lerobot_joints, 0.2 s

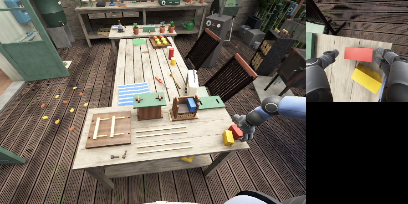R joints 90 84 -124 117 -50 -36 -69, 545 -643 73, 28 -25 -92, -96 -10 -27, 107, tips 0 -65 176, 15 64 178, -15 64 178. Torso joints 828. Base. Camera 133 -19 863, 68 -7 -73, -11 -99 -1
{"j1.pos": 90.3, "j2.pos": 84.3, "j3.pos": -124.2, "j4.pos": 117.2, "j5.pos": -50.2, "j6.pos": -36.0, "j7.pos": -69.0, "grip.pos": 70, "thumb_x.pos": 0.0, "thumb_y.pos": -65.4, "thumb_z.pos": 176.5, "index_x.pos": 15.2, "index_y.pos": 64.4, "index_z.pos": 178.0, "middle_x.pos": -15.2, "middle_y.pos": 63.8, "middle_z.pos": 177.9, "t1.pos": 827.6, "forward.pos": 0.0, "left.pos": 0.0, "turn_left.pos": 0.0}

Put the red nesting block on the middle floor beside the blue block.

{"j1.pos": 87.9, "j2.pos": 83.1, "j3.pos": -124.9, "j4.pos": 115.8, "j5.pos": -46.4, "j6.pos": -36.5, "j7.pos": -70.2, "grip.pos": 70, "thumb_x.pos": 0.0, "thumb_y.pos": -65.0, "thumb_z.pos": 176.3, "index_x.pos": 15.2, "index_y.pos": 64.6, "index_z.pos": 177.5, "middle_x.pos": -15.2, "middle_y.pos": 64.9, "middle_z.pos": 177.8, "t1.pos": 827.7, "forward.pos": 0.0, "left.pos": 0.0, "turn_left.pos": 0.0}
